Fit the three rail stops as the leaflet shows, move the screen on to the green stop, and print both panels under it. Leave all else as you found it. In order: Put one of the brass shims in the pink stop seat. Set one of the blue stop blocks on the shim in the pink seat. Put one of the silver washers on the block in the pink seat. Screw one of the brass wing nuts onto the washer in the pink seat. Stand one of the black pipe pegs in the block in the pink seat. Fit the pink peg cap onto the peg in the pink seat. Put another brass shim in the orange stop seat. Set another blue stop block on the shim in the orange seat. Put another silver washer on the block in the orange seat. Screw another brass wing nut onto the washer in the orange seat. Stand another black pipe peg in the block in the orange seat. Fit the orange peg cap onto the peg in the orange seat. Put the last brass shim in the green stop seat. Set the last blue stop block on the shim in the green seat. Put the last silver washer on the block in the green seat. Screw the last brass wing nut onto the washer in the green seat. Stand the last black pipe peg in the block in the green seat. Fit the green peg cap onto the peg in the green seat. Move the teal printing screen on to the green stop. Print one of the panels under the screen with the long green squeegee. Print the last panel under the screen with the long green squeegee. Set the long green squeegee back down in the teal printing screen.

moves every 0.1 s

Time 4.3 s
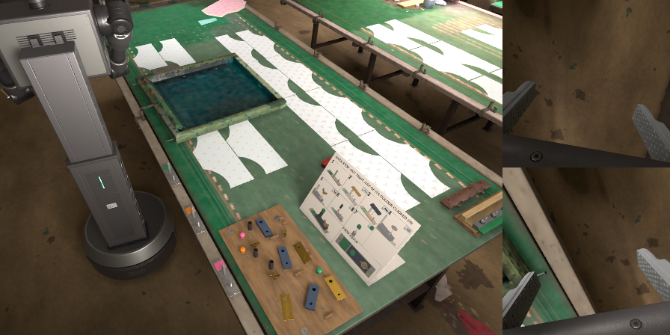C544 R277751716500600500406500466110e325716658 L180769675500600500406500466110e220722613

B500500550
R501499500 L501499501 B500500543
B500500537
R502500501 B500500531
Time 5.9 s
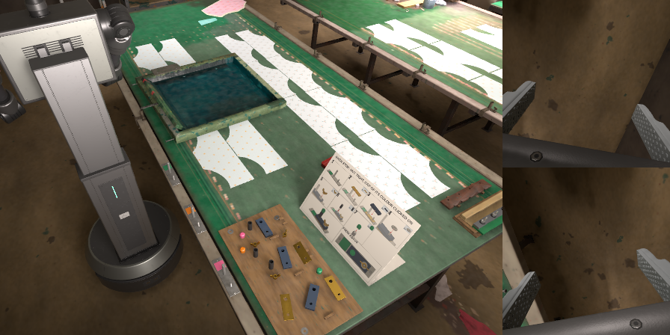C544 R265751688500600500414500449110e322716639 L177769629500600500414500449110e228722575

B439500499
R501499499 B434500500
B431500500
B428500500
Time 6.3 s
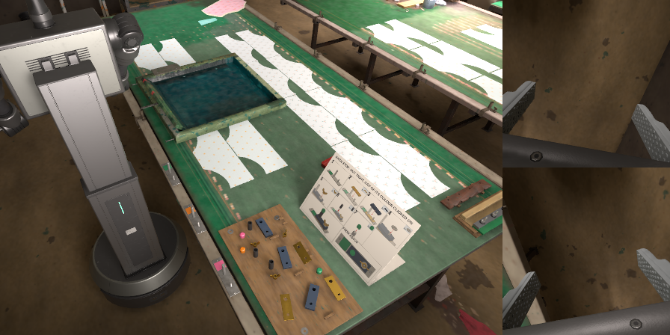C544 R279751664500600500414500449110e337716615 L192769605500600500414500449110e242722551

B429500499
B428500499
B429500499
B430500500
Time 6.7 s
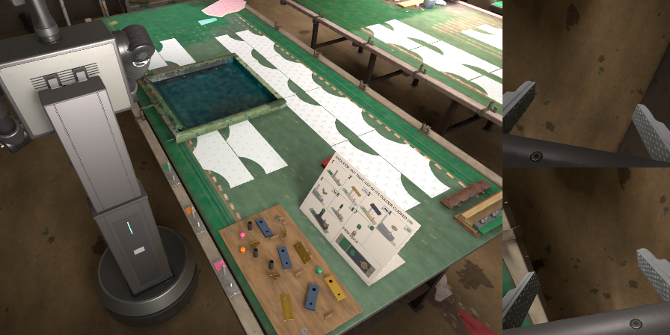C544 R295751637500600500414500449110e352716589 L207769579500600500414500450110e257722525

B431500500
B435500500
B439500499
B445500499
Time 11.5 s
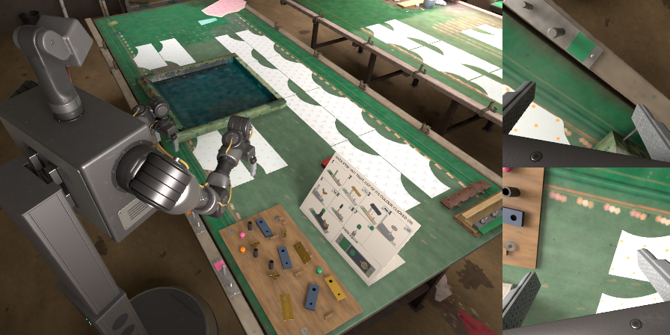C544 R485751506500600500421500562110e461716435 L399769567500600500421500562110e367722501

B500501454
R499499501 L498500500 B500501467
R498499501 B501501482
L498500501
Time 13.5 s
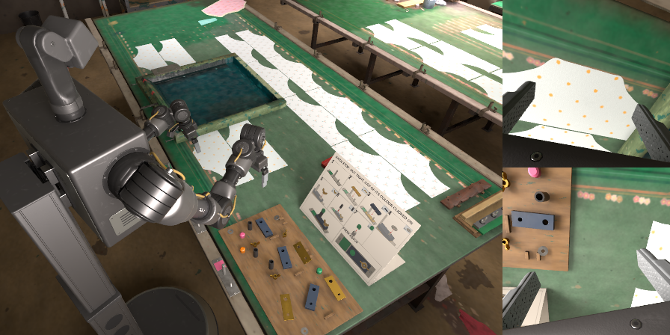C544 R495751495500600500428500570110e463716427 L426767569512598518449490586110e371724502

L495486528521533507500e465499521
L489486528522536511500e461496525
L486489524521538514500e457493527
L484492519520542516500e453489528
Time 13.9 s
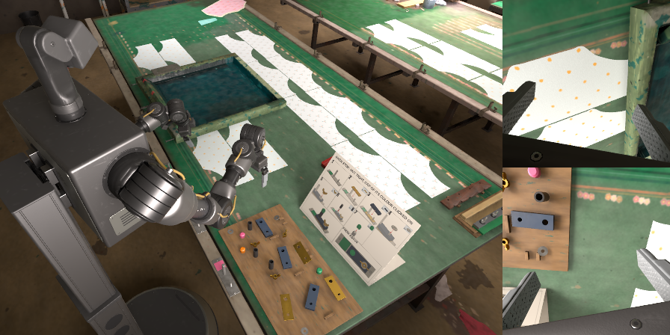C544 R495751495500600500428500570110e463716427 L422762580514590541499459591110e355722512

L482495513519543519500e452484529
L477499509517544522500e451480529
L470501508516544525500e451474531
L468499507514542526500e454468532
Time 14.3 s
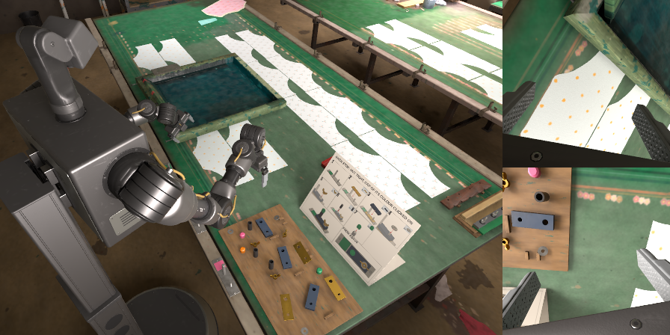C544 R495751495500600500428500570110e463716427 L413761584517583553563449558110e335714525

L476495505513540524500e461462533
L492490501511538517500e472460532
L507486497509535511500e480460531
L513486492507530506500e486462527
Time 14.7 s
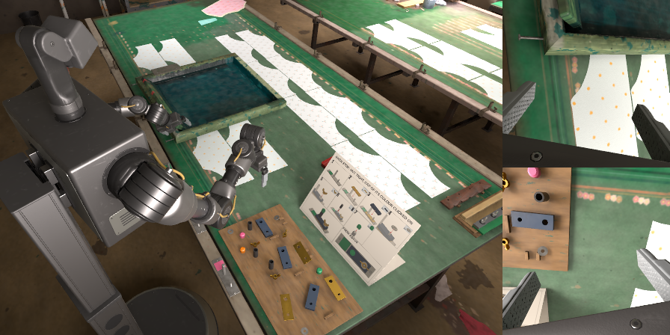C544 R495751495500600500428500570110e463716427 L408757585526578556593465506110e323698538

L509489489506528505500e487462524
L500494486504526505500e484462520
L490497485503524505500e483463516
L483499484501522505500e481464512
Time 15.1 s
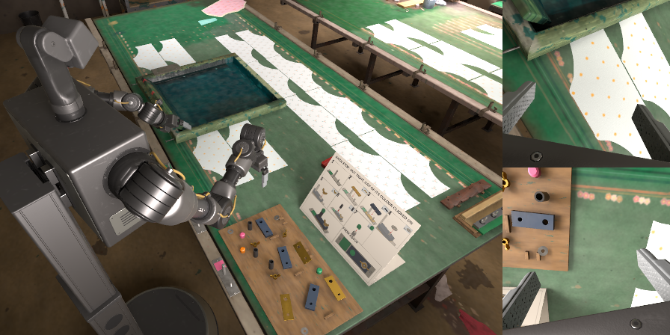C544 R495751495500600500428500570110e463716427 L409754580540577550591473469110e317683547

L478502483500521506500e481466509
L474503482499518505500e481468506
L472503482499516504500e482470504
L471503482498514504500e481474501
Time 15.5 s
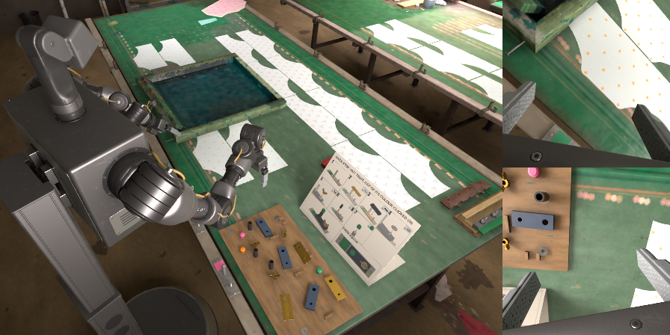C544 R495751495500600500428500570110e463716427 L399755573546580538581479446110e309669550

L471503484497511504500e483478499
L473503484497509503500e484480498
L476501485497508502500e486483497
L479501487498507501500e487485497
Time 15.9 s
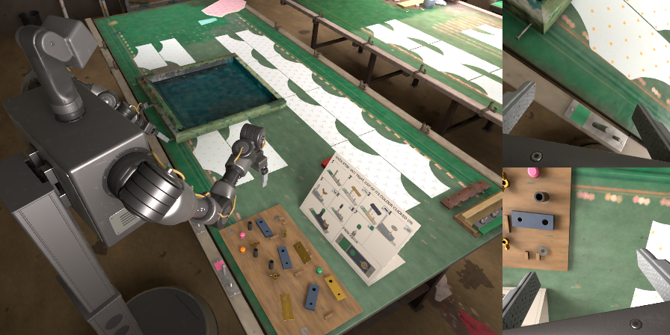C544 R495751495500600500428500570110e463716427 L388756566547584528574480436110e302661549

L482501489498505501500e489488497
L487501491498504501500e492493497
L491500494e495495498
L495500496
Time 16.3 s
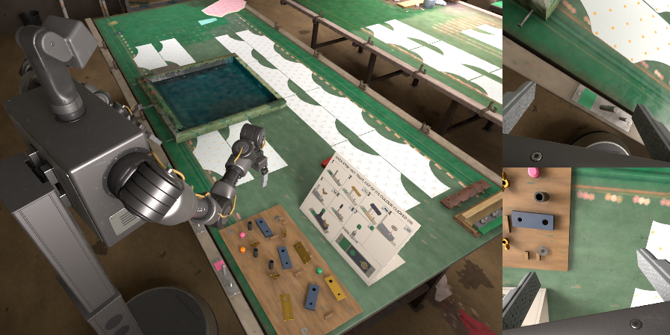C544 R495751495500600500428500570110e463716427 L382756563548585524570479432110e298657548

hold
hold
hold
hold
R502498503501498498500
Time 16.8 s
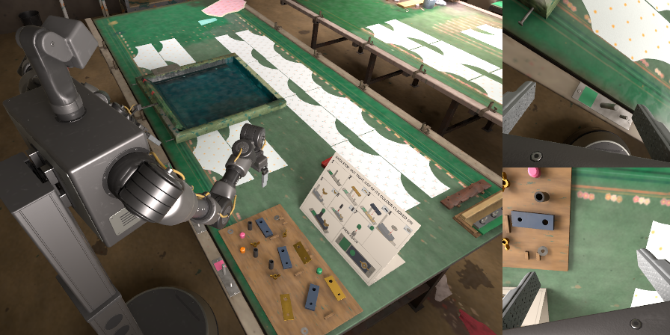C544 R495751495500600500428500570110e463716427 L381756562548585524570479432110e298657548

R506495509502494495500
R512490517504489491500
R517485526506484487500
R520480535507478482500
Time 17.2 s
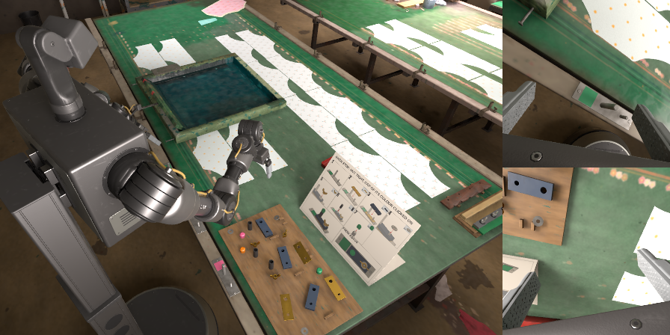C544 R500746504514599507417508556110e466714429 L381756562548585524570479432110e298657548

R521475542508472478500
R520471547508466475500
R516467552507460472500
R511467552504457471500
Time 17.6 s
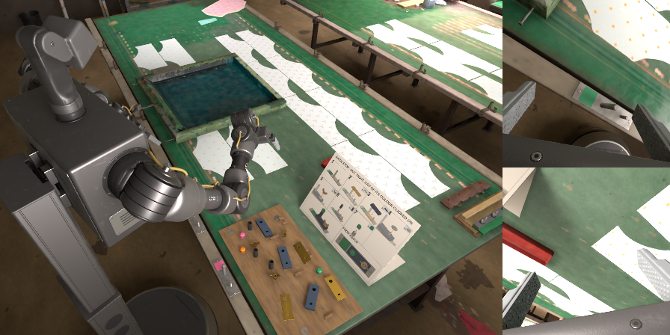C544 R508734523540587530408537513110e477707432 L381756562548585524570479432110e298657548

R506468552502452469500 L500500500
R502473547498449468500e539467505
R501480537494447467500e542462502
R505487523489447468500e545458498
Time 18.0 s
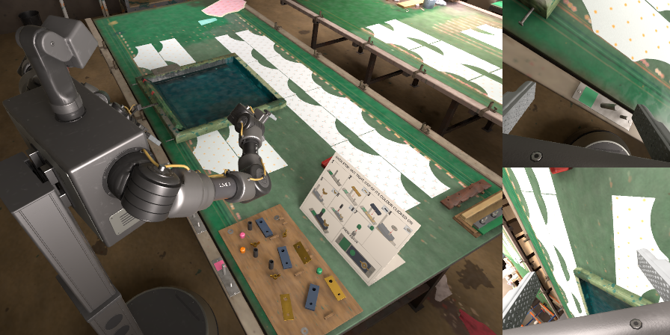C544 R509724541544570557447571454110e492693434 L381756563548585524570479432110e298657548

R513496507484448469500e545454494
R523505488479451472500e544451490
R535512469475453475500e544446485
R547514450471458479500e542444480
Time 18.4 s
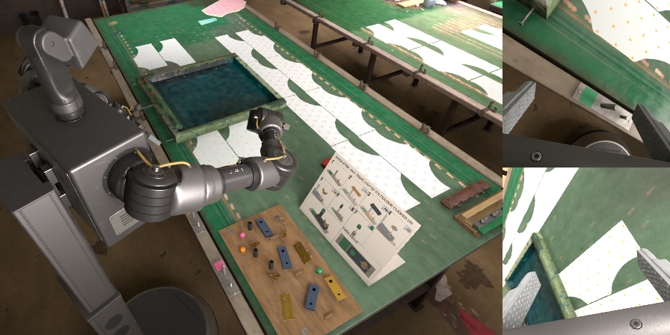C544 R520727534530574560519557420110e510674431 L381756563548585524570479432110e298657548

R560509431469464483500e539442475
R568501415468469488500e536439469
R571492402468474493500e532439463
R565486394470480498500e526444462
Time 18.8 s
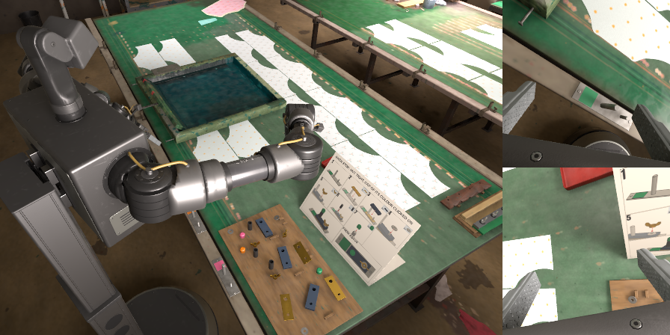C544 R546727499523591535559516421110e525650418 L381757562548585524570479432110e298657548

R556480392472486503500e520449461
R545477394476491507500e514454461
R533476399480495509500e510461463
R522475408483497511500e507467464
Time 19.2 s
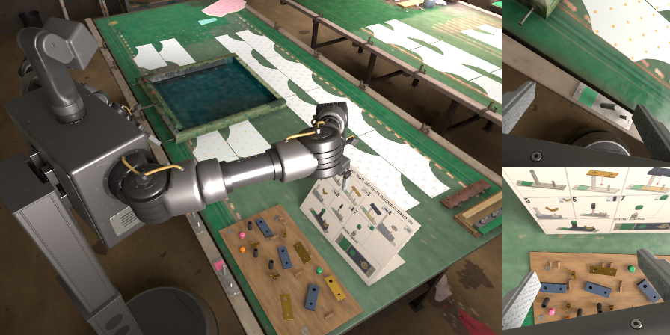C544 R563718457511599508568498426110e532632401 L381756563548585524570479432110e298658548

R513477420487499511500e504473470
R507480434490500511500e502480473
R502485448493501509500e501485478
R499488464496501507500e501490484
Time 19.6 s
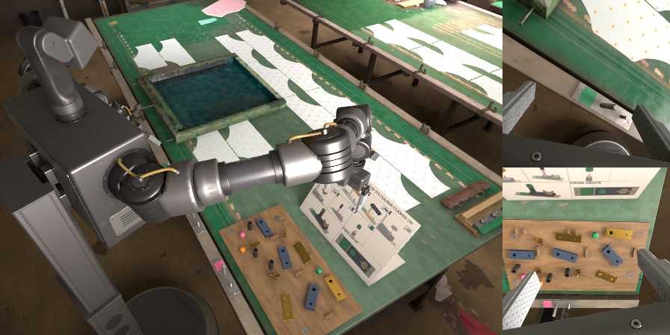C544 R565710432497600496568499426110e533623389 L381756562548585524570480432110e298657548

R498493477497501505500e500493491
R499496489
hold
hold
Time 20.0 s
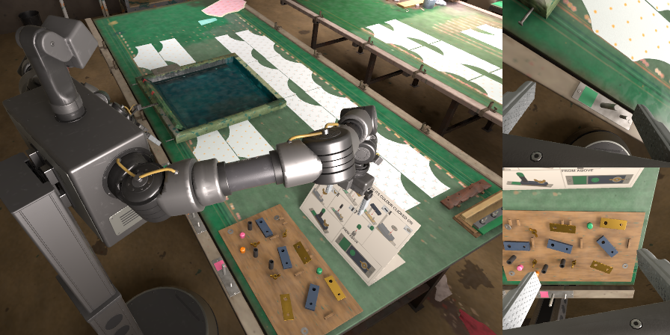C544 R565709428494600494567500426110e533621386 L381756562548585524570479432110e298657548

R499502499500500500460
R493510493500498500460
R486521485500494500460
R479533477501490499460
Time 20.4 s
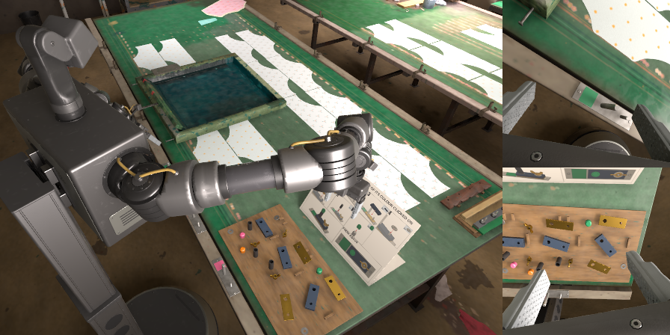C544 R561714424494600494571500430081e533623382 L381757563548585523570479432110e298657548

R474540471501487499460
R471544468502484499500
R470544469502483500500
R470544469502482500500e498528465
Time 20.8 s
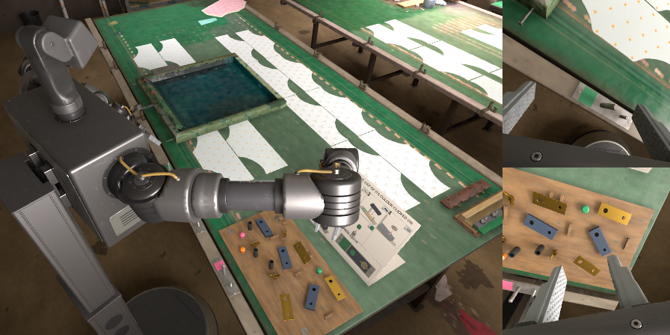C544 R549732412497600495585500447048e534631367 L381756562548585524570479432110e298657548

R469545469501481499500e497532467
R471544469502480499500e495531469
R471544469502480499500
R470545468502480500500
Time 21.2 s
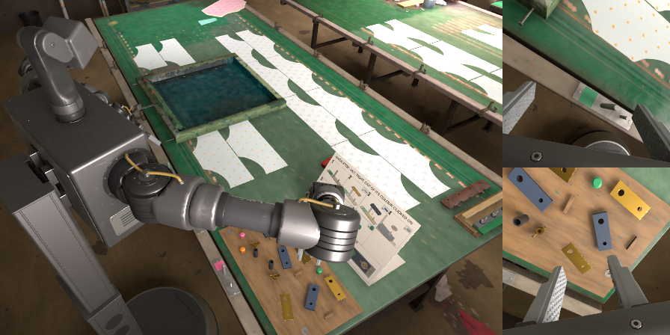C544 R537751399499600496596500473048e532643355 L381756562548585524570479432110e298657548

R470545469502481500500
R471546471502482500500e491526479
R474548473502483500500
R480549479502485500500
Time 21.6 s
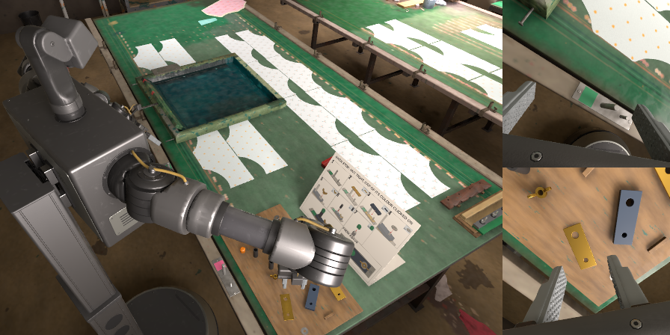C544 R525770388500600498600500498048e529653348 L381756562548585524570479432110e298657548

R487546485502488500500
R493536493501493500500e495524502
R497524497501496500500
R499512500
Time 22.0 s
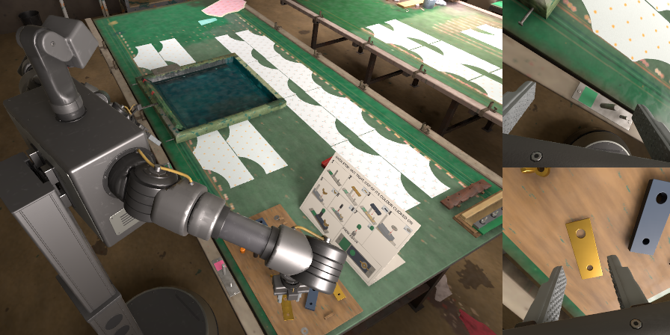C544 R523784385500600500600500508048e527663348 L381756562548585524570479432110e298657548

hold
hold
hold
R500509500
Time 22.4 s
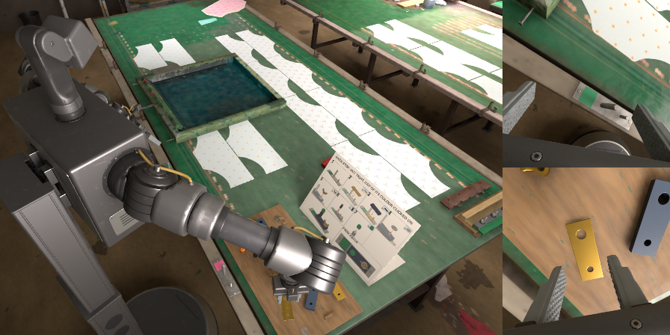C544 R523784385500600500600500508048e527663349 L381756562548585524570479432110e298657548

R500519500500499500500
R499525499
R499526500
R499522499
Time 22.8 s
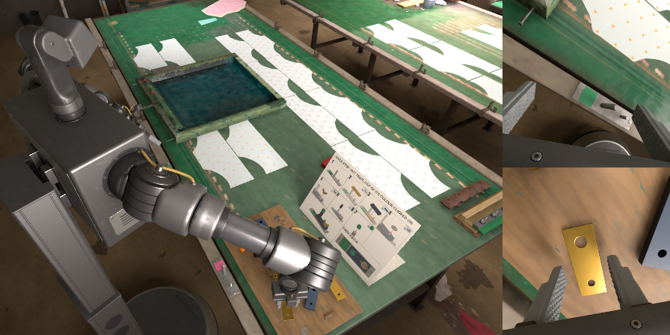C544 R523794385500600500600500509048e526670353 L381756562548585524570479432110e298657548

R499515500
R500507500
hold
hold
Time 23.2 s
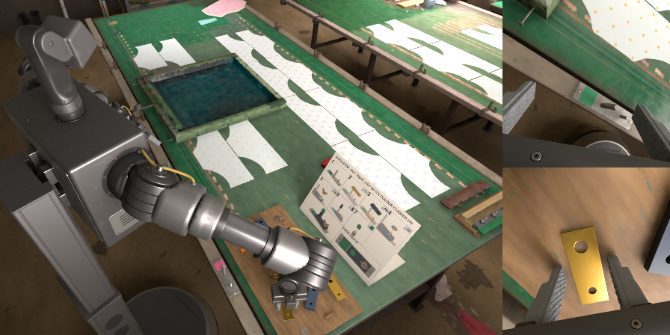C544 R522797385500600500600500509048e525672354 L381756562548585524570479432110e298657548

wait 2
R500500500500500500460
R500500500500500500460
R500500500500500500460
R500500500500500500465
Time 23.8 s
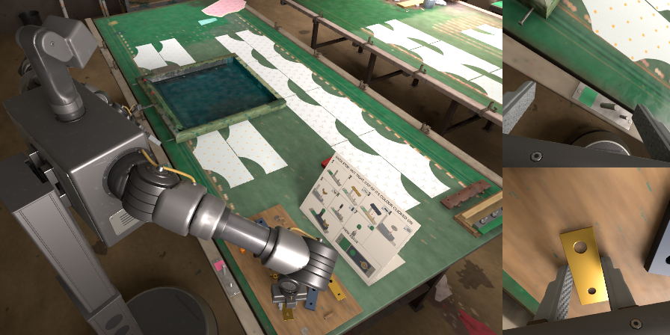C544 R522797385500600500600500509034e525672354 L381756562548585524570479432110e298657548

R500499500
R500494500
R500486500
R500472500
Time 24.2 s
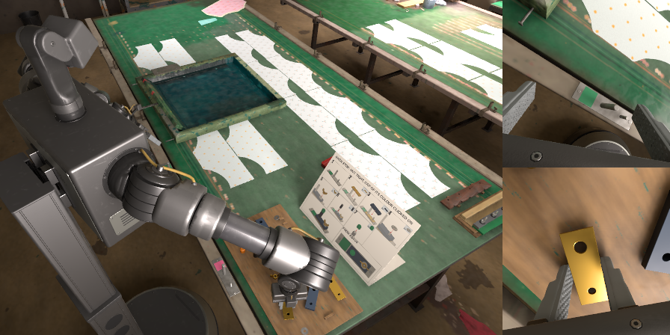C544 R522794385500600500600500509033e526671353 L381756562548585524570479432110e298657548

R499459502500498500500
R490453509500494500500
R479455520500490500500
R466470534500486500500e509491522
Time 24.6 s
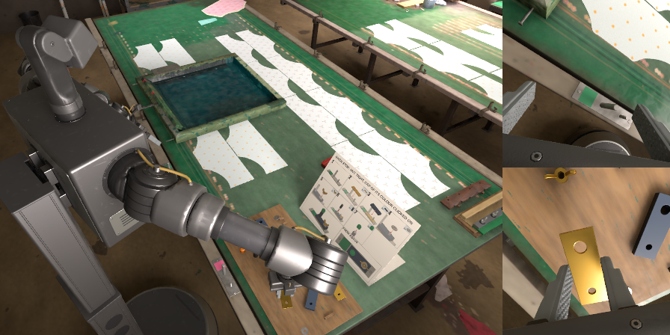C544 R519777389501600500599499517033e527661348 L381756562548585524570480432110e298657548

R458488542499484501500e510506543
R454498547499484501500e508516555
R454500547499484500500e504520559
R458501541500487500500e500518557
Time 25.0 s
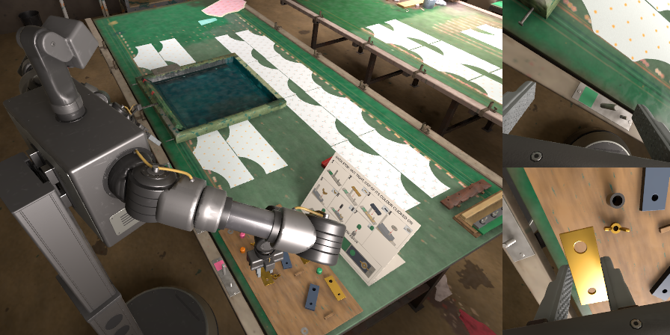C544 R501774407500600499592500538033e530665368 L381757563548585524570479432110e298657548

R464500534500490500500
R475500523
R485500515500497501500
R494500507
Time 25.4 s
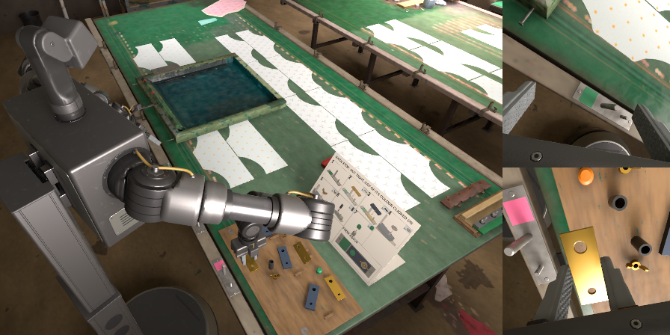C544 R490774418500600499588500547033e529670383 L381756563548585524570479432110e298657548

hold
hold
hold
hold
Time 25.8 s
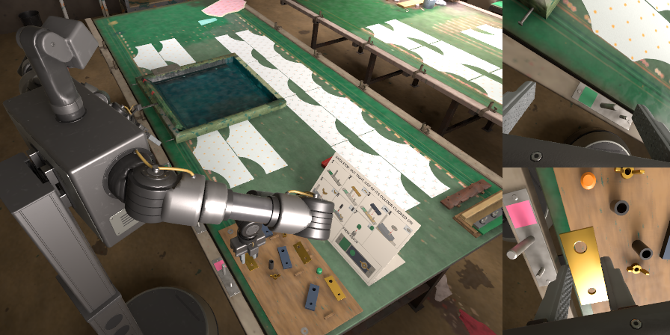C544 R490774418499600499588501547033e529670384 L381756562548585524570480432110e298657548

R488499494
R476500488
R468500483500500499500
R465500482
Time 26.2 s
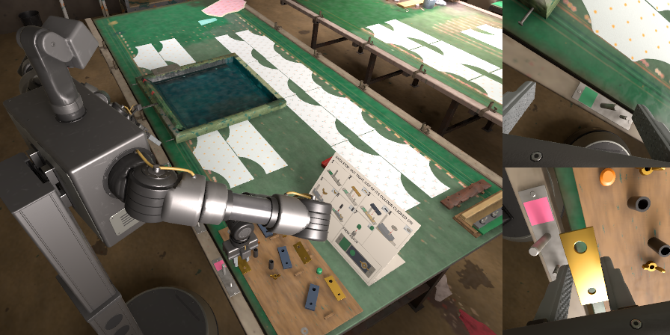C544 R482774414500600500588500547033e528673385 L381756562548585524570479432110e298657548

R468501484
R474503487
R485505492
R494507496
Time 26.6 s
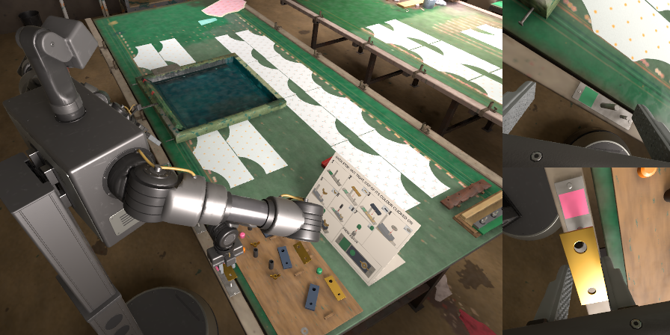C544 R471775409500600500588500547033e525680388 L381756562548585524570479432110e298657548

R499506499
hold
R500502500
R500503500
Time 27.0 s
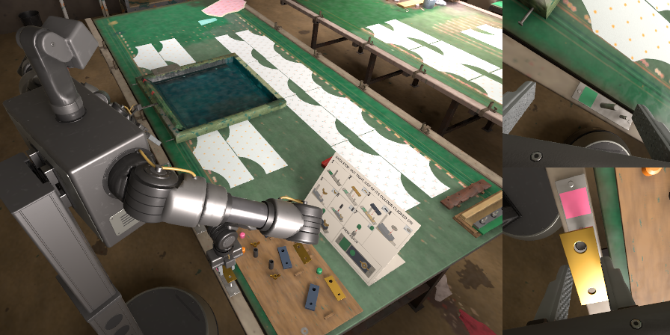C544 R471777409500600499588500547033e524681388 L381756562548585524570479432110e298657548

R500504500e501500499
R500504500e500501499
R500503500e500501499
Re500501499
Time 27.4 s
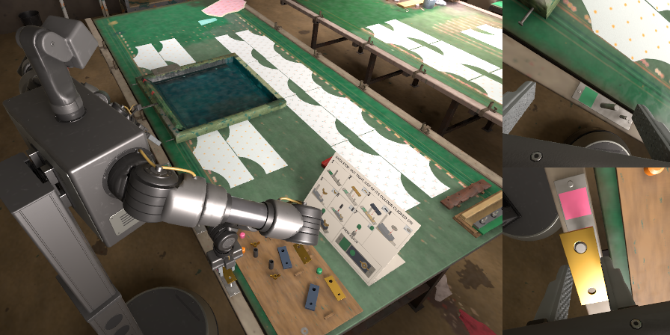C544 R471778409500600500588500547033e524681387 L381756562548585524570479432110e298657548

hold
hold
R500508500
R500516500
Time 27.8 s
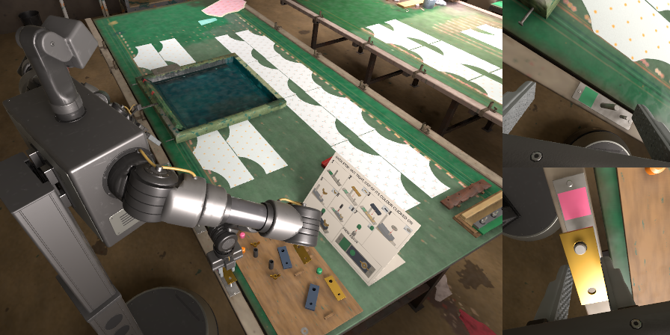C544 R471781409500600499588500547033e524682387 L381756562548585524570479432110e298657548

R500520500
R500519500501500500500
R500519499
R500519499
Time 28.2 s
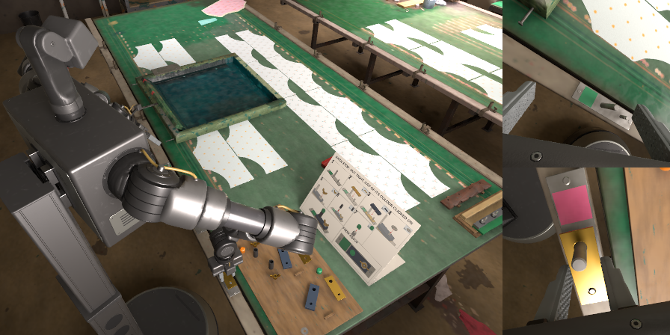C544 R471789409500600500588500547033e521687384 L381756562548585524570479432110e298657548

R501516500
R500512500
R500507500
hold
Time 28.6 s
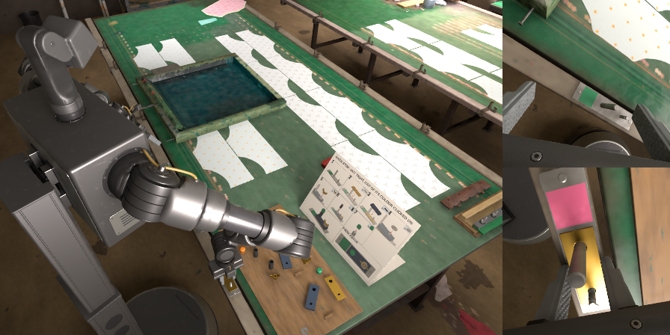C544 R471793409500600500588500547033e520689383 L381756562548585524570479432110e298657548

R500500500
hold
hold
R500500500500500500512
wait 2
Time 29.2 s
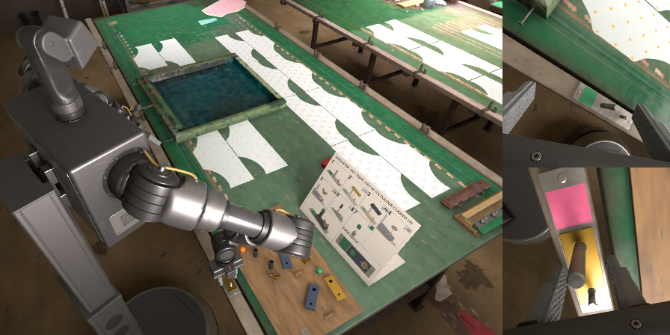C544 R471793409500600500588500547045e520689383 L381756562548585524570479432110e298657548

hold
R500493500e503495504
R500480500
R500468500
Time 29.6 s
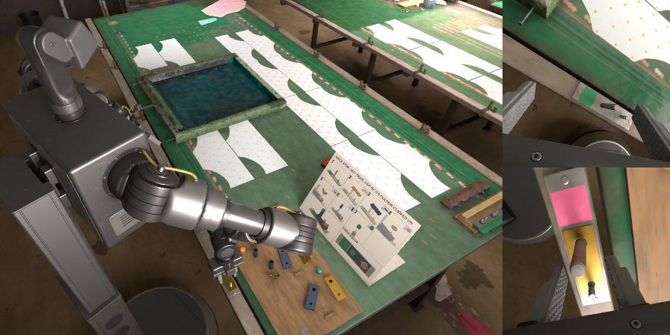C544 R471788409500600500588500547045e521687384 L381756562548585524570479432110e298657548

R500461500
R509461498500502500503
R523465495500506500500
R539475491499510500500
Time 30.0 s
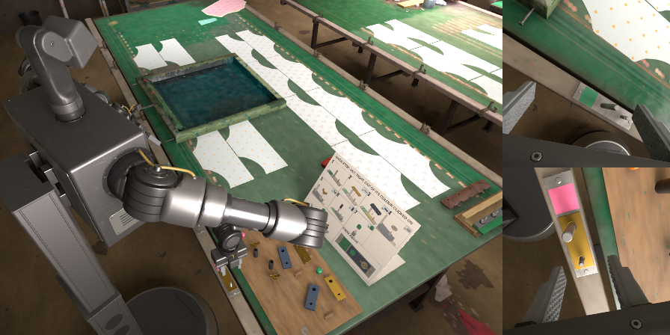C544 R477773408500600500590500543048e526677383 L381757563548585524570479432110e298657548

R552488489499513500500
R559498487500516500500e508470452
R562500487500518500500
R562500488500519500500
